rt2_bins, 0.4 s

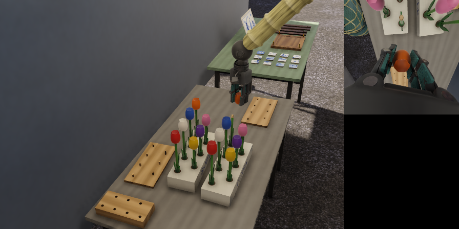R 698 -332 263, 0 0 -100, 91 -42 0, 36. Base. Camera 460 1028 1043, 33 -78 -53, -93 -36 -5

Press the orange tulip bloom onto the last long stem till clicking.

0 130 171 142 128 128 128 196 128 128 128
